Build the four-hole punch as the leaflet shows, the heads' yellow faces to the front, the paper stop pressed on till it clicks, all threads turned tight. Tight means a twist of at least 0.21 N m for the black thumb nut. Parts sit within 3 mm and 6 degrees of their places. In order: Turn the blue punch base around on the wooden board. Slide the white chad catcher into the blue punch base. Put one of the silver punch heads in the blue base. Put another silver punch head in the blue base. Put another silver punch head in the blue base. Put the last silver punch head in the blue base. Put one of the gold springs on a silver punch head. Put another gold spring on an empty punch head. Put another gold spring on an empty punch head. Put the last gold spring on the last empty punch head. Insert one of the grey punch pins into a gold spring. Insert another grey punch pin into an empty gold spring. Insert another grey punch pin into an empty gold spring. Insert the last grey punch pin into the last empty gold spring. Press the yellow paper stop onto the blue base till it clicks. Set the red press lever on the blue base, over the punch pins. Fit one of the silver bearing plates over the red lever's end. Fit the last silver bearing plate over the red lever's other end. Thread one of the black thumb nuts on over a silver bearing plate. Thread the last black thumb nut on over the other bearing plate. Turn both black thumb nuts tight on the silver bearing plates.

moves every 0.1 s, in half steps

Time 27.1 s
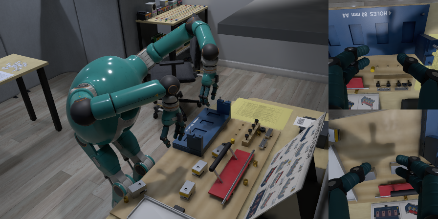C531 R499671474500600501567499574040t500471645i512528646m488528646e427624457 L545671547500600500566500575050t500534645i512467646m488467646e536605621

R501518464500564500500t500506499i500496499m500495499 L506510580500564500500
R499520460498570500500t500499501i500501501m500501501 L508510588500570500500
R499520460498570500500t500505499i500496499m500496499e494498498 L506510588500570500500
R501518460500568500500t500497501i500501501m500502501 L506512588500570500500
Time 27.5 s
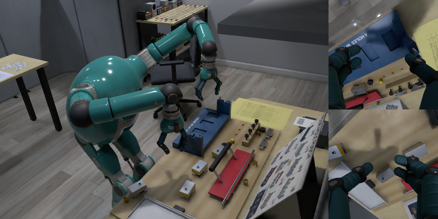C531 R499675465500600500594500533035t500474645i512526646m488526646e425625456 L547673565500600500594500535074t500546645i512455646m488455646e538609639

R501518462500568500500 L506514586500570500500
R501522460498570500500 L508518586500570500500e486524581
R501520460498570498500m500501500 L506524586502570500500
R499520460498570498500 L506538584502568500500
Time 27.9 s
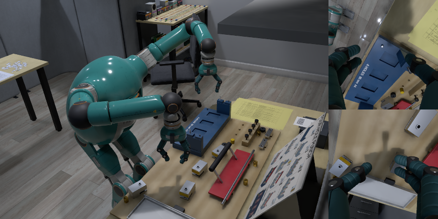C531 R500679457500600500598500483038t500472645i512527647m488527647e425626456 L548677584500600500599500484074t500546645i512454646m488455646e535615657

R499520460500570500500 L506550576500562500500
R501520462500570500500e502502500 L504556552500544500500
R501518462498568500500e502498502 L502550528500524500500
R501518460496568498500 L501532510500510500500
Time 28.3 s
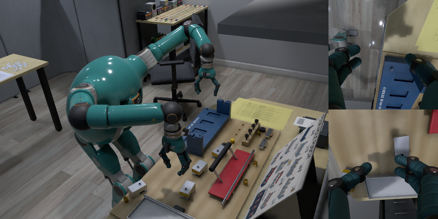C531 R500683448500600500577500436038t500472645i512527647m488527647e425627455 L549688595500600500588500453074t500546645i512454646m488454646e532622668

R501520460496570498500
R501520462496570500500
R501520462496570500500
R501520462494568498500
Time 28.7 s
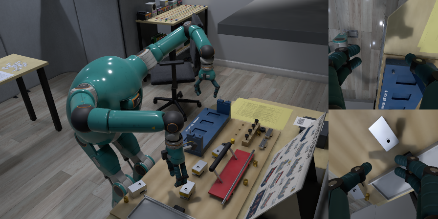C531 R500687440500600497535498406038t500472645i512527647m488527647e427629455 L549690596500600500588500452074t500546645i512454646m488454646e532622669

R501520460494568498500e512502503
R501520460496570500500
R501520462496570500500
R499526462496568498500
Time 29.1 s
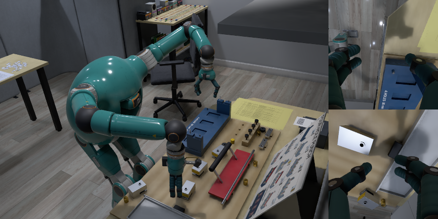C531 R500692431498600495484495401038t500472645i512527647m488527647e430631456 L549689596500600500588500452074t500546645i512454646m488454646e532623668

R499530462496566498500
R502536470496554498500
R501538480496536500500
R499524490498518500500
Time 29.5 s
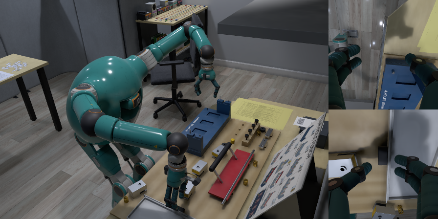C531 R500699425496600494448493415038t500472645i512527647m488527647e434635456 L549689596500600500588500452074t500546645i512454646m488454646e532622668

R500508496
hold
hold
R502516496500500500500e506502502
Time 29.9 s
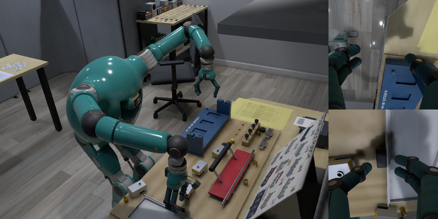C531 R500700424496600494445493417038t500472645i512527647m488527647e434636456 L549689596500600500588500452074t500546645i512454646m488454646e532622668

R504530494500502500500
R502534496
R502528498
R500514500
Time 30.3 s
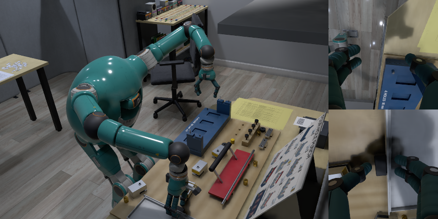C531 R501706423496600494445493417038t500472645i512527647m488527647e435638456 L549690596500600500588500452074t500546645i512454646m488454646e533622668

R500504500
hold
hold
Rt500508500i500492500m500492500
Rt500512500i500488500m500488500
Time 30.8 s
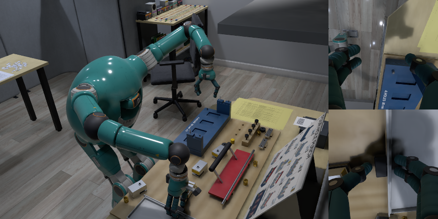C531 R501707423496600494445493417033t500475645i512525647m488524647e435638456 L549689596500600500588500452074t500546645i512454646m488454646e532622668

Rt500509500i500492500m500492500
Rt500507497i500493498m500494498
Rt500519491i500486494m500486494
Rt500529484i500478490m500478490
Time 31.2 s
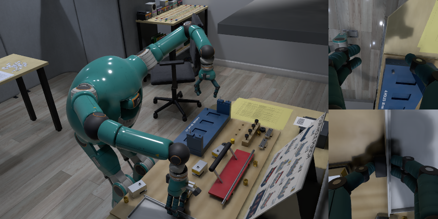C531 R501707423496600494445493417023t500479645i512519646m488519646e435638456 L549689596500600500588500452074t500546645i512454646m488454646e532622668

R500486500t500530484i500477490m500477490
R500460502t500531484i500476490m500476490
R500434506500498500500
R501418512500496500500
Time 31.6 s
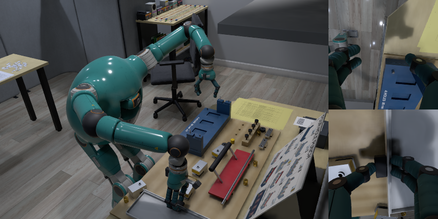C531 R501697424496600494445493416022t500481644i512519646m488519646e434635457 L549689596500600500588500452074t500546645i512454646m488454646e532622668

R500416522502494500500m500475489e490458507
R498418534502490500500e486454507
R497424546502486502500
R496434558502482502500
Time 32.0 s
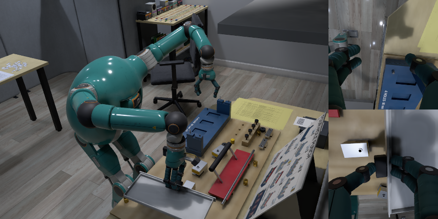C531 R500680432497600495453494412022t500481644i512519646m488519646e432626458 L549689596500600500588500452074t500546645i512454646m488454646e533622668

R497442566502480500500
R497450572502478500500
R496456577504476502500
R496464581504476502500
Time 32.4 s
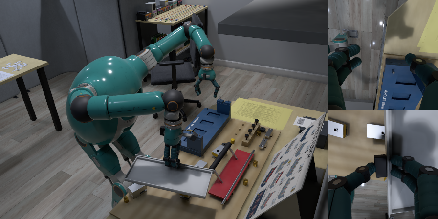C531 R499670448497600496468496405022t500481644i512519646m488519646e427621458 L549689596500600500588500452074t500546645i512454646m488454646e532622668

R496470583504474502500e492478507
R496476585504474502500e495476508
R496480586504474502500
R496484586504474500500
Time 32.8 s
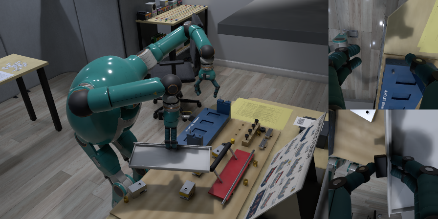C531 R498666467497600498487498401022t500481644i512519646m488519646e426616460 L549689596500600500588500452074t500546645i512454646m488454646e532622668

R494488587504474500500
R494488587504474502500
R496490588504472502500
R496494588504472500500
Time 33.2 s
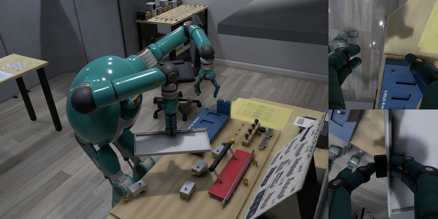C531 R497664485497600500508500400022t500481644i512519646m488519646e428615461 L549689596500600500588500452074t500546645i512454646m488454646e532622668

R496498588504474500500
R494498589504474502500e525486518
R494500589504474502500e528484520
R496502588504472500500e532488522
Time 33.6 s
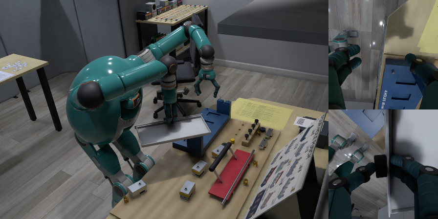C531 R496664505496600502527503404022t500481644i512519646m488519646e433612465 L549689596500600500588500452074t500546645i512454646m488454646e532622668

R496504588504472500500
R496506586504474500500
R494506589504474500500
R494510589504474502500
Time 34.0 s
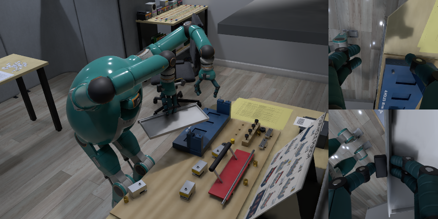C531 R495665523495600503546505411022t500481644i512519646m488519646e442611470 L549689596500600500588500452074t500546645i512454646m488454646e533622668

R494512589504474502500
R496516586504474500500e545494539
R496522585504474500500
R496526585504474500500
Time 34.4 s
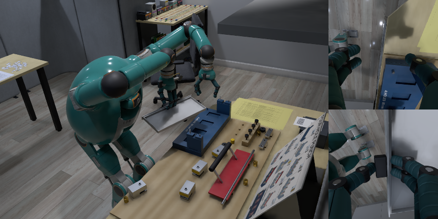C531 R494669542494600505562508422022t500481644i512519646m488519646e452610478 L549689596500600500588500452074t500546645i512454646m488454646e532622668

R496532583504474500500
R496538579502476500500
R495546573502478500500
R495556567504480500500
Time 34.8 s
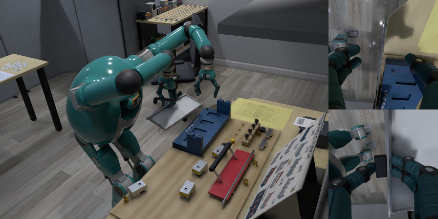C531 R493678558493600505575509434022t500481644i512519646m488519646e463613488 L549689596500600500588500452074t500546645i512454646m488454646e533622668

R496566556504484500500e539528537
R497574544502486500500e534530532
R498574528t500529485i500475489
R499566516502496498500
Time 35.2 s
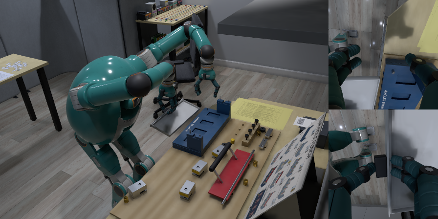C531 R492694567492599506580510441022t500481644i512519646m488519646e470620494 L549689596500600500588500452074t500546645i512454646m488454646e532622668

R500546506
R500520500500498500500
hold
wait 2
R502500500
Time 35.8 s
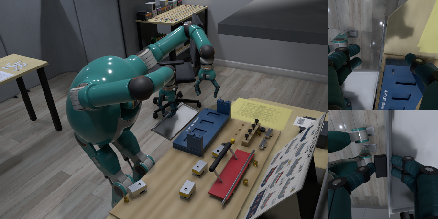C531 R492698567492599506581510442022t500481644i512519646m488519646e472624495 L549689596500600500588500452074t500546645i512454646m488454646e532622668

R506502498500502500500
R510504495
R510504495
R510502495
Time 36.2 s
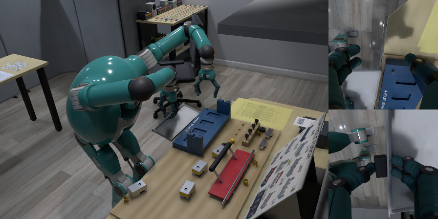C531 R494699566492599507580511441022t500481644i512519646m488519646e472625495 L549689596500600500588500452074t500546645i512454646m488454646e532622668

R510502495500500500500
R508500495
R506500496498502498500
R504498498496500494500
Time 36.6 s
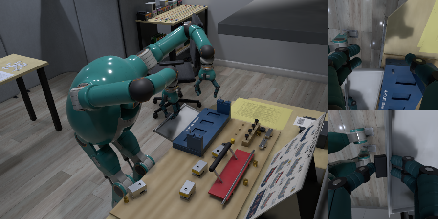C531 R495699565492599506580510441022t500481644i512519646m488519646e472625494 L549689596500600500588500452074t500546645i512454646m488454646e532622668

R500498500495500492500
R500498502495500492500
R500500500495500492500
R500502500496500494500t500529486m500474488
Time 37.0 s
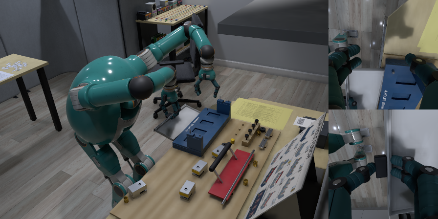C531 R496699565497600503580504441022t500481644i512519646m488519646e472623496 L549689596500600500588500452074t500546645i512454646m488454646e532622668

R500504500493500492500
R500506502493500492500
R500508502495500492500
R502508502495500492500
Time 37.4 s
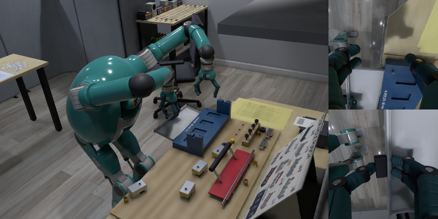C531 R496701566501600499580499440022t500481644i512519646m488519646e473623497 L549689596500600500588500452074t500546645i512454646m488454646e532622668

R504508502495500492500
R504508502496500494500e503492514
R504508502496500494500e503492516
R506508502496500494500e503496510
